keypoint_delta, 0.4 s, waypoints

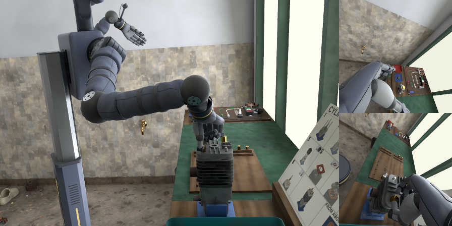R 79 333 817, 0 100 0, 38 0 92, 9, tips 18 30 107, 18 64 108, 7 44 74, -10 40 66, -21 39 60. L -157 21 1868, 82 54 -17, 1 -32 -95, 96, tips 15 12 123, 21 -106 124, 4 -106 125, -13 -107 122, -28 -104 102. Base. Camera 576, -2 26 97, 100 7 0

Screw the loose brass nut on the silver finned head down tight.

R499500502528500498473500502t500500500i500500500m500500499r500501499l500500500 L500500501 B500500500
